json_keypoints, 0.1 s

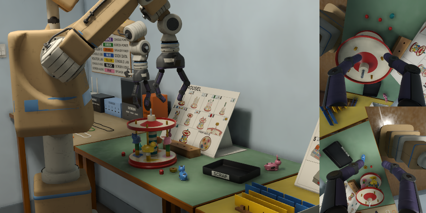R 370 -108 1111, 0 0 -100, -100 4 0, 37, tips 0 -27 145, 0 27 146. L 371 334 1017, 0 0 -100, 75 66 0, 46, tips 0 32 146, 0 -31 146. Base. Camera -39 -1503 1356, 25 95 -18, 96 -26 -3
{"right": {"points": [370.3, -108.8, 1230.9, 399.0, -109.6, 1110.9, 341.8, -107.3, 1110.8], "thumb": [0.0, -26.9, 145.4], "index": [0.0, 26.9, 146.2]}, "left": {"points": [370.7, 334.3, 1136.5, 395.8, 355.7, 1016.5, 346.0, 312.0, 1016.6], "thumb": [0.0, 31.6, 146.3], "index": [0.0, -31.3, 146.4]}, "base": [0.0, 0.0, 0.000]}

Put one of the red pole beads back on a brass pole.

{"right": {"points": [370.3, -108.0, 1231.0, 399.2, -109.0, 1111.0, 341.5, -106.7, 1110.9], "thumb": [0.0, -27.1, 145.5], "index": [0.0, 27.7, 146.2]}, "left": {"points": [358.4, 379.0, 1108.7, 383.8, 400.8, 988.8, 333.7, 357.3, 988.6], "index": [0.0, -31.5, 146.5]}, "base": [0.0, -0.1, 0.000]}
